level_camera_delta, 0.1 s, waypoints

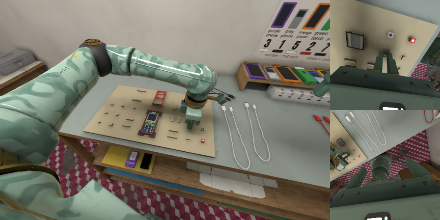R 341 141 156, 0 100 0, 88 0 -47, 110. L 99 406 300, 0 100 0, -21 0 -98, 13. Base. Head 28 47. Camera 438, 0 73 68, 100 0 0

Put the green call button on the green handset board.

R500500500 L500499500500500500497 B500500500 E500500
